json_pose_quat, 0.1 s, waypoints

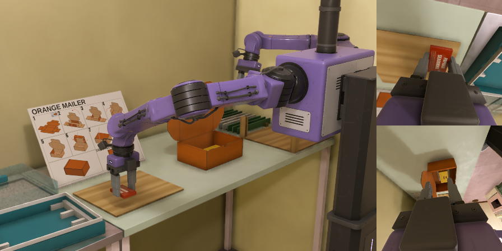R 554 -248 1079, 0 34 -94, -100 0 0, 40. L 440 510 887, 1 0 -100, 5 100 0, 49. Base. Camera -733 1466 1554, 65 -70 -29, -73 -69 1
{"right": {"position": [0.554, -0.248, 1.079], "rotation": [0.124, -0.697, 0.696, 0.122], "gripper": 0.040}, "left": {"position": [0.440, 0.510, 0.887], "rotation": [0.004, 0.024, 1.000, 0.000], "gripper": 0.049}, "base": [0.000, 0.000, 0.000]}

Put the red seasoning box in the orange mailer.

{"right": {"position": [0.555, -0.247, 1.079], "rotation": [0.123, -0.701, 0.692, 0.120]}, "left": {"position": [0.441, 0.510, 0.889], "rotation": [0.001, 0.024, 1.000, 0.001], "gripper": 0.047}}
